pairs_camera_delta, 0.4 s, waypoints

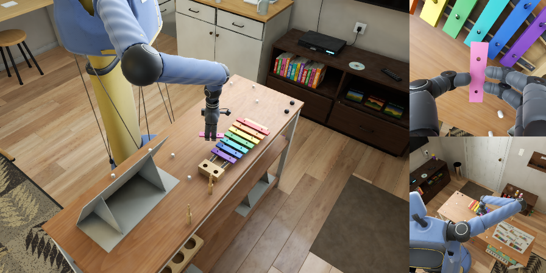R 32 -9 1519, -1 72 69, -10 69 -72, 20, tips 0 -22 159, 15 20 160, -15 20 160. Base. Camera 1131, 1 -72 -70

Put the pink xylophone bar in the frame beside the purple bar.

position x=+23 y=+71 z=-87 rotation rx=-0.8 ry=+18.6 rz=+18.2 grip=-15 thumb thumb_x=+0 thumb_y=+6 thumb_z=-3 index index_x=+0 index_y=-4 index_z=-2 middle middle_x=+0 middle_y=-5 middle_z=-2 | base forward=+0 left=+0 turn_left=+0.0
